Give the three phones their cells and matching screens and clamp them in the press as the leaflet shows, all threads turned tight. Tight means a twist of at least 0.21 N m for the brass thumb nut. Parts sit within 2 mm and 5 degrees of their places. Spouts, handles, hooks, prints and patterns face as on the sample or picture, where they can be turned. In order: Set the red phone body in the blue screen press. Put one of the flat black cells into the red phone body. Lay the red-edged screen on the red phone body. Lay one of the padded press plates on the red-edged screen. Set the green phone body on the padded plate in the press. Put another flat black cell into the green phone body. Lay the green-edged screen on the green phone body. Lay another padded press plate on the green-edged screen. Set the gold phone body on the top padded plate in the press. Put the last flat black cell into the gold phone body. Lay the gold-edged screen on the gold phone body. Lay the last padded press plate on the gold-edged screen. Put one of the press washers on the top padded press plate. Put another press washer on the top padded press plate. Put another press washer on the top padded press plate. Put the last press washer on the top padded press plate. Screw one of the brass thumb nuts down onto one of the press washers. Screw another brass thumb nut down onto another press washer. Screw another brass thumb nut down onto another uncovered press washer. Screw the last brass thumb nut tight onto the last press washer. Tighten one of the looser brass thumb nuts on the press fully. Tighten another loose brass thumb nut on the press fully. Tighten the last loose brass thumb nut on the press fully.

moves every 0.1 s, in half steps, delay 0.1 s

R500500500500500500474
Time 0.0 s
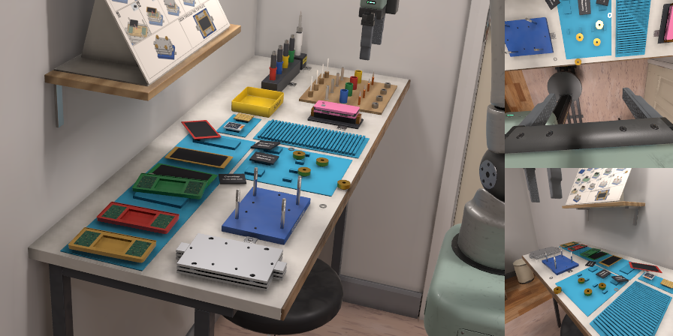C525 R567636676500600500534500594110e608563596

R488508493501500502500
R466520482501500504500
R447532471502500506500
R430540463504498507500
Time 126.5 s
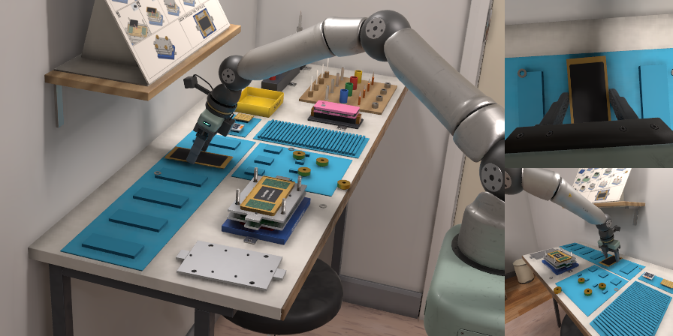C525 R476710694464593512531500595067e569619646

R500500500500500500494
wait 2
R508488498500510500500
R517474495500520500500
R534468489500530500500e517442477
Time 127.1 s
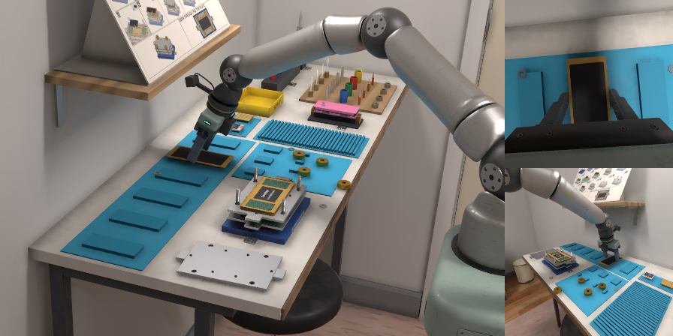C525 R477708693465592514536500593067e569617645

R552472484500536500500
R556472479500536500500
R552470470500536500500
R544472462499538498500
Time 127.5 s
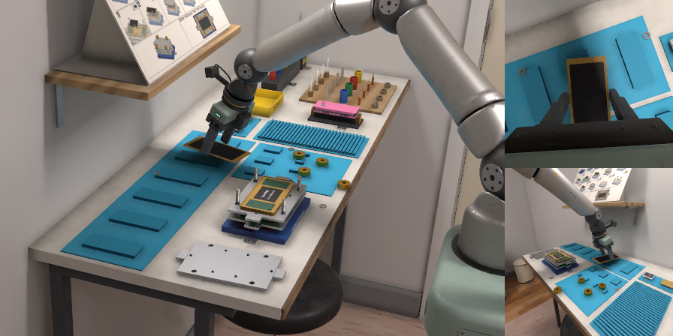C525 R488701689469592523559500581067e573603638

R533470454499538498500
R528468449499538498500
R527468445500538500500
R526470443500538500500
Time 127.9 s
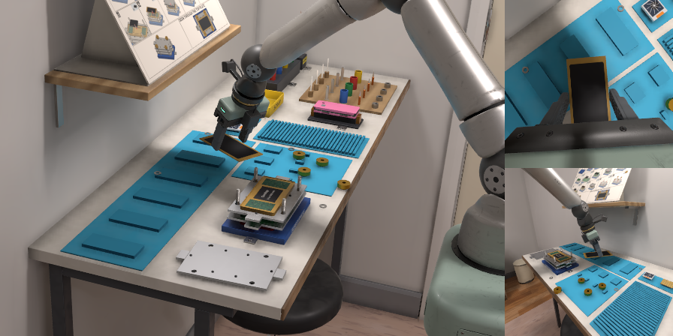C525 R495695679477592531580500560067e571589624

R524474442499538498500
R525482439499538498500
R527488439500538500500
R529494437500538500500
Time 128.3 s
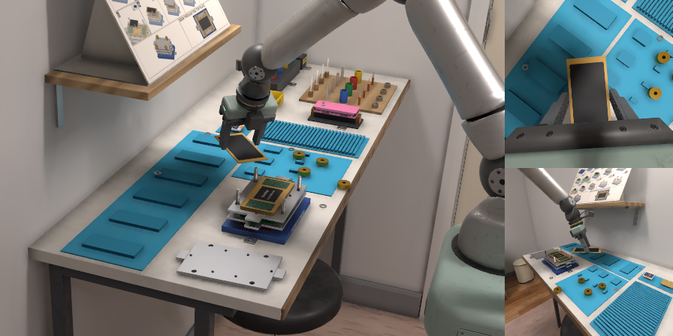C525 R501690666487592536594500535067e569581608

R529498437498536499500
R529500437499536498500
R529500437500538500500e500488461
R528502433500538500500
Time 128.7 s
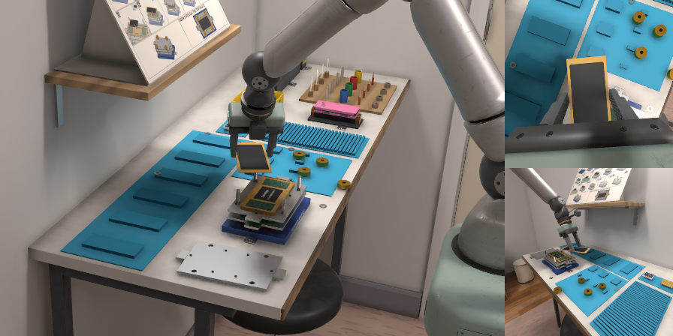C525 R507689652498592538600500507067e568576596

R528502435500538500500
R528502435500538500500
R527504439498534499500
R521516453498528499500
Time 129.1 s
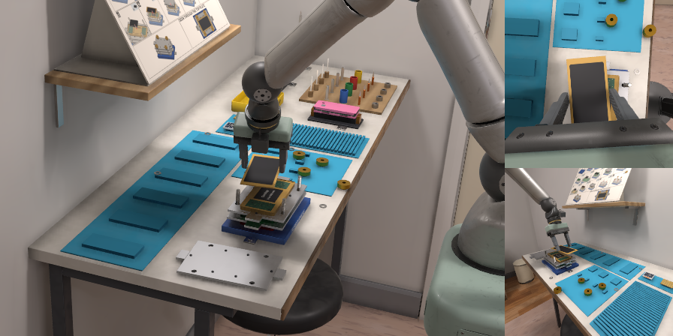C525 R513690637508592537598500478067e568574587

R512530468500520500500
R506534482
R502526493500502500500
R502514501
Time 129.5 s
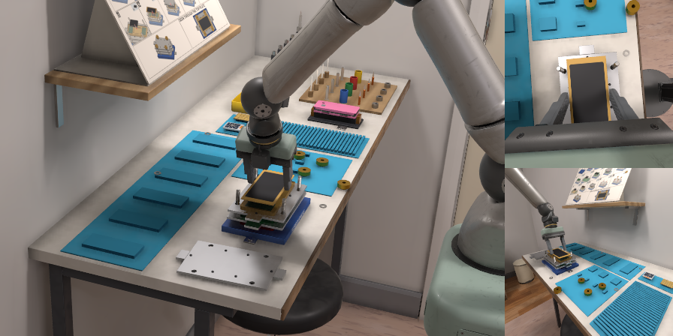C525 R516695631513593536594500467067e566575584

R501504502
hold
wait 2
R498504501499500502500
R498508499495500505500
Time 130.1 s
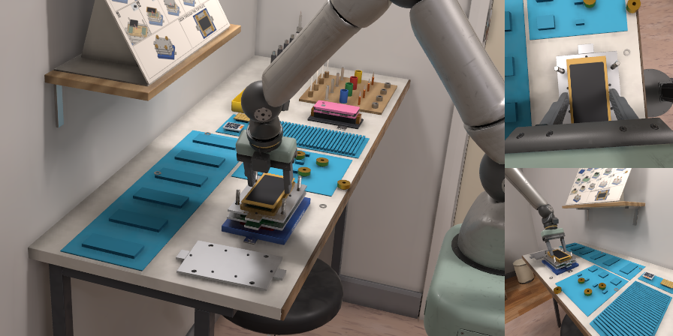C525 R516697631513593535594500466067e564576584

R498508499497500505500
R500504500
hold
R502502501
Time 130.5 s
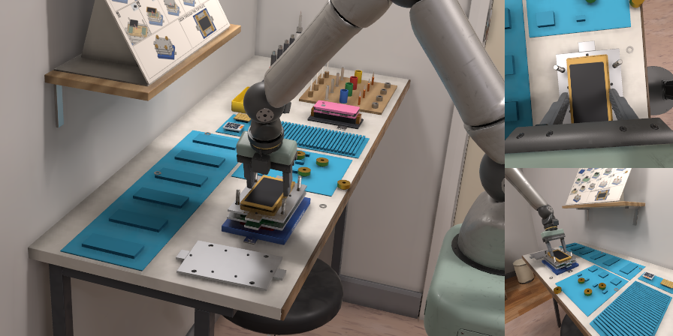C525 R516698631510594534594502466067e565576585

R504502501
R504500501499500498500
R502500499
R500502500499500496500
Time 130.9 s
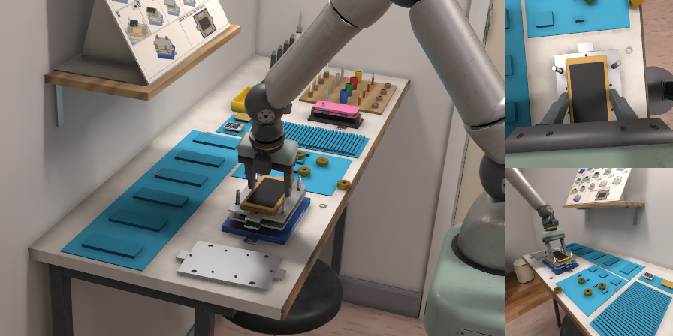C525 R516698631511594534594501467067e565576585

R500502500501500496500
hold
R499500498
hold
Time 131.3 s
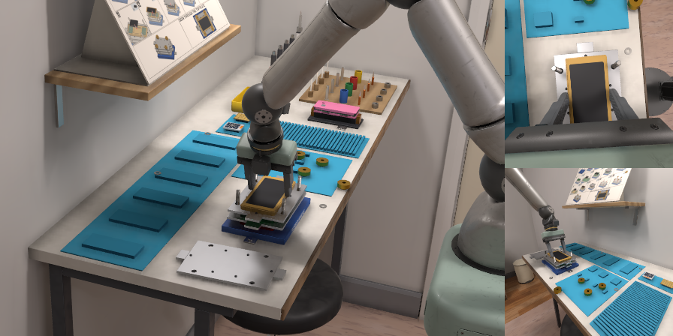C525 R516699631513593534594500467067e564577585

hold
hold
R500500500500500500540
hold
hold
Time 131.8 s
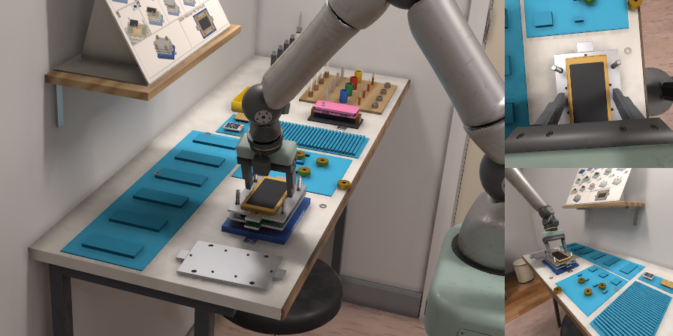C525 R516699631513593534594500466094e564577585

hold
R500490500500506500500
R499470496500514500500
R496458485499524502500
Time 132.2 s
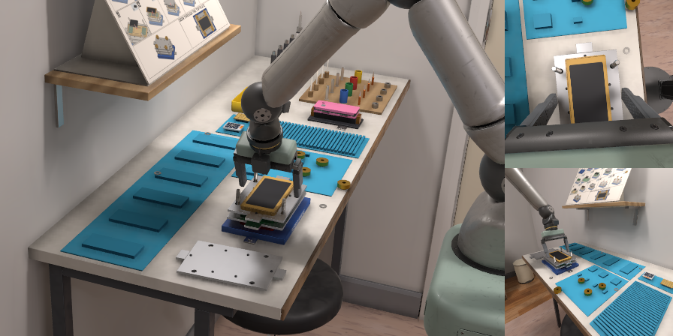C525 R516697631514593534593499463107e564576585

R491462465495532503500
R482474447491534504500
R476490432487534507500
R474498424486534510500
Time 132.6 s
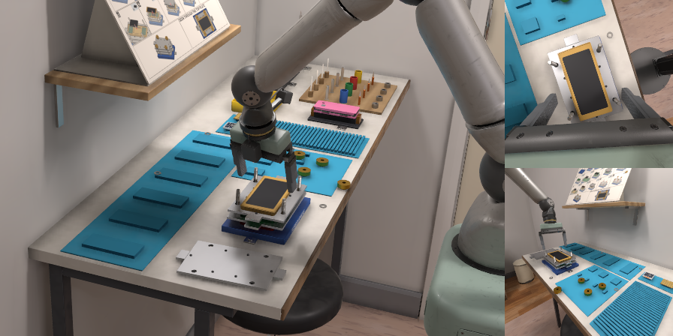C525 R513690622518595525582500442107e567574583

R473502422489534511500
R471502423489534511500
R470504425489534511500
R471514429491534513500e494504491
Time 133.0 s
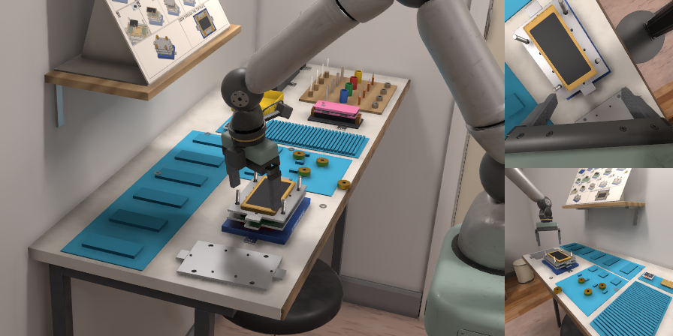C525 R507690605514598512564500423107e566574579

R473528431491534513500
R477540436493534512500
R476548440495534512500
R477546446495530512500
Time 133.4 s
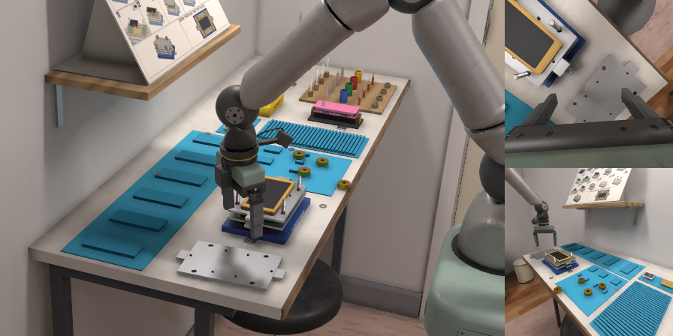C525 R501697590507600504541500409107e563576576

R482540455496526509500
R487530466498520507500
R491520480497514505500
R495510489499508504500
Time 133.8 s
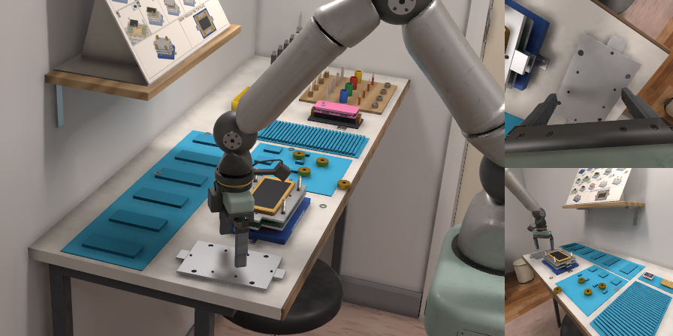C525 R498705581501600500524500403107e558580572

hold
hold
hold
hold
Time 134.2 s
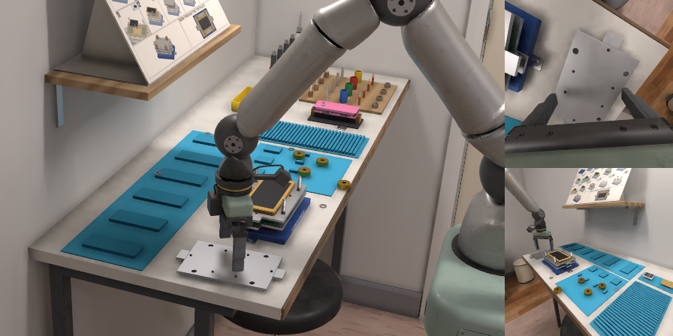C525 R497706580500600500521500402107e558580571

hold
R500514500
R500528500
R500528500499498498500e481516492
R501520502e487512489
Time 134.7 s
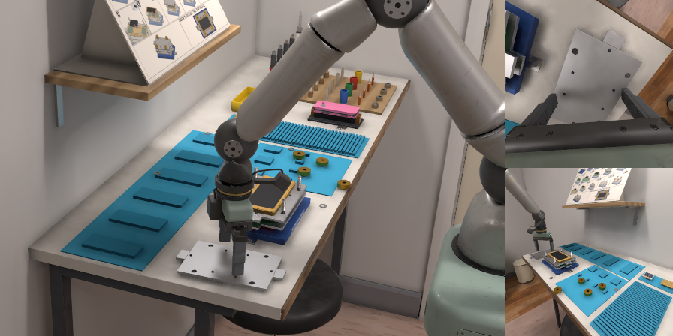C525 R497709580500600500522500402107e556582572

R500512500500500500500
hold
hold
hold
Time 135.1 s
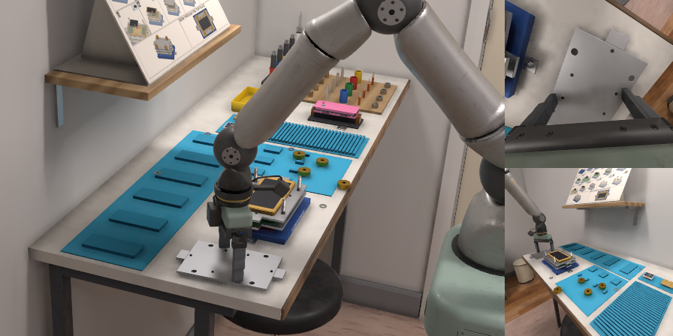C525 R497711580500600500522500402107e554583570

hold
R500502500500500500484
hold
hold
hold
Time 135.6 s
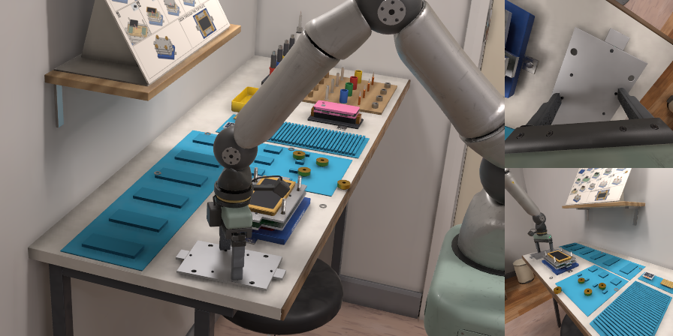C525 R497711580500600500522500402095e554583570

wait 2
R500486500500490500500
R500468500500480500500
R501450502500470500500
R501442504500464500500
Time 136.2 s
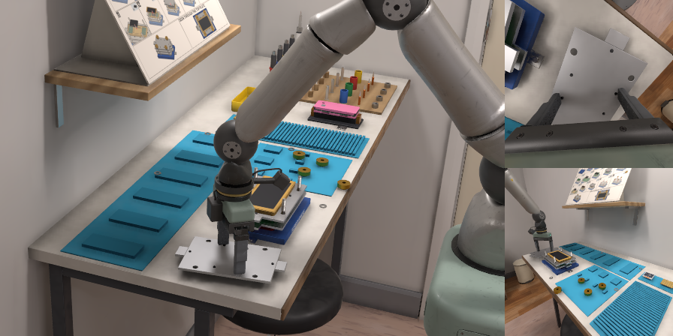C525 R497707580500600500532500405095e556582571

R504446514500462500500
R508454523500464500500
R514462536500464500500
R518466545500462500500
